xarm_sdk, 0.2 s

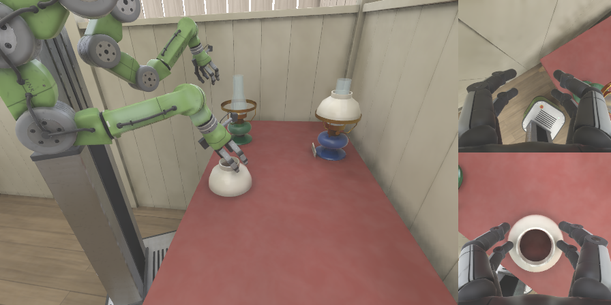R 362 -136 892, 47 10 -88, 22 -98 0, 78, tips 19 -47 147, 18 47 146, -18 47 147, -18 -47 147. L 408 417 1042, 34 20 -92, 53 -85 1, 59, tips 19 38 146, 18 -38 146, -18 -37 146, -18 38 146. Base. Camera 195 -754 1277, 21 85 -49, 96 -27 -5
right.set_servo_cartesian([361.7, -136.2, 892.0, 179.9, -28.9, 12.5])
right.set_gripper_position(528)
right.move_thumb(18.7, -47.2, 146.7)
right.move_index(18.4, 47.1, 146.5)
right.move_middle(-18.4, 47.2, 146.7)
right.move_ring(-18.4, -47.2, 146.8)
left.set_servo_cartesian([407.6, 416.9, 1041.6, 179.6, -23.3, 32.1])
left.set_gripper_position(399)
left.move_thumb(18.9, 37.6, 146.5)
left.move_index(18.4, -37.5, 146.4)
left.move_middle(-18.4, -37.4, 146.3)
left.move_ring(-18.4, 37.9, 146.3)
base.move(0.0, 0.0, 0.0)

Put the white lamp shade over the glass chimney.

right.set_servo_cartesian([361.8, -136.3, 891.9, 179.9, -28.9, 12.5])
right.set_gripper_position(530)
right.move_thumb(18.7, -47.3, 146.6)
right.move_index(18.4, 47.4, 146.5)
right.move_middle(-18.4, 47.9, 146.7)
right.move_ring(-18.4, -48.1, 146.8)
left.set_servo_cartesian([394.6, 424.8, 1031.6, 179.6, -23.3, 34.6])
left.set_gripper_position(400)
left.move_thumb(18.9, 37.8, 146.5)
left.move_index(18.4, -37.9, 146.5)
left.move_middle(-18.4, -37.7, 146.3)
left.move_ring(-18.4, 37.6, 146.3)
base.move(-0.1, 0.0, 0.0)
